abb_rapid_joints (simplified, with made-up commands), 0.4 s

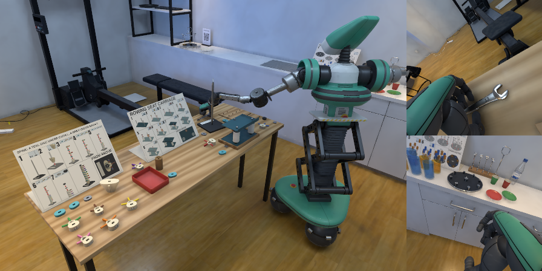R joints 114 78 -116 116 -134 63 -72, 546 -363 169, 27 22 -94, 64 -77 1, 34, tips 16 13 110, 15 80 110, 6 44 74, -10 40 66, -21 39 60. L joints -6 58 29 54 50 -45 15, 317 805 -1, -1 0 -100, -55 -83 1, 12, tips 18 -28 107, 18 -66 108, 6 -43 74, -10 -40 66, -21 -39 59. Torso joints 212. Base. Camera -1630 825 940, 87 0 -49, 0 -100 1
T_ROB_R: MoveAbsJ [113.9,78.5,-116.0,115.6,-134.1,63.1,-71.6], v10, fine, tool0;
T_ROB_R: g_MoveTo 33.9;
T_ROB_R: Set_thumb [15.5,12.9,109.7];
T_ROB_R: Set_index [15.2,80.0,110.3];
T_ROB_R: Set_middle [6.1,43.8,74.4];
T_ROB_R: Set_ring [-10.0,40.0,65.9];
T_ROB_R: Set_little [-21.0,39.3,59.6];
T_ROB_L: MoveAbsJ [-6.2,58.4,29.1,53.6,50.3,-44.5,14.6], v10, fine, tool0;
T_ROB_L: g_MoveTo 11.6;
T_ROB_L: Set_thumb [17.6,-28.0,106.5];
T_ROB_L: Set_index [17.7,-65.9,107.7];
T_ROB_L: Set_middle [5.8,-43.4,73.9];
T_ROB_L: Set_ring [-9.6,-40.5,66.1];
T_ROB_L: Set_little [-21.1,-39.4,59.1];
Set_torso [211.6];
Set_base [0.0,0.0,0.0];

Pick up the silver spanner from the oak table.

T_ROB_R: g_MoveTo 34.0;
T_ROB_R: Set_thumb [15.6,13.0,109.7];
T_ROB_R: Set_index [15.2,79.9,110.2];
T_ROB_R: Set_middle [6.3,43.7,74.8];
T_ROB_R: Set_ring [-10.0,40.1,65.2];
T_ROB_R: Set_little [-21.5,39.3,58.9];
T_ROB_L: MoveAbsJ [-4.9,58.6,28.7,51.4,54.2,-43.6,7.5], v30, fine, tool0;
T_ROB_L: g_MoveTo 11.7;
T_ROB_L: Set_thumb [18.0,-28.7,107.1];
T_ROB_L: Set_index [17.6,-65.9,107.7];
T_ROB_L: Set_middle [5.7,-44.3,73.2];
T_ROB_L: Set_ring [-9.7,-40.5,65.3];
T_ROB_L: Set_little [-20.9,-39.3,59.1];
